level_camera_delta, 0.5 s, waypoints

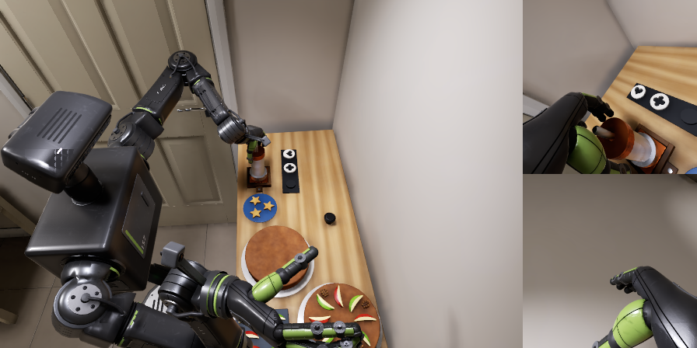R 67 421 139, 93 -17 33, 29 -20 -93, 96, tips 15 -12 123, 21 106 124, 4 106 125, -13 107 122, -28 104 102. L -58 836 765, 1 100 1, -42 1 -91, 73, tips 15 -3 124, 24 -90 125, 6 -91 125, -10 -41 66, -21 -39 59. Base. Camera 992, -4 78 62, 100 5 0

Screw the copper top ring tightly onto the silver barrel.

R498499500500500500500 L499499501500489501501t500500500i500499500m500500500r500500500l500500500 B500500500
